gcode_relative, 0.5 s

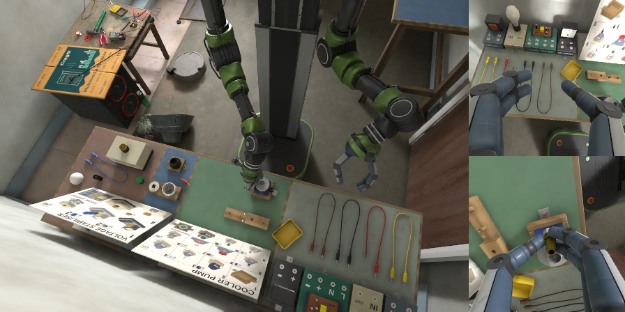R 485 15 896, -1 1 -100, -98 20 2, 4, tips 0 -10 145, 12 10 146, -12 12 146. L 477 330 1116, 71 0 -71, 0 -100 0, 39, tips 0 29 146, 12 -28 147, -12 -28 146. Base. Camera 784 157 1912, -34 -22 -91, -30 95 -12

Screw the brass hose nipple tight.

T1 G91 G1 X-2.4 Y-1.5 Z0.3 A0.0 B-0.2 C-57.7 S0.0
T2 G91 G1 X0.0 Y0.0 Z0.0 A0.0 B0.0 C0.0 S39.8
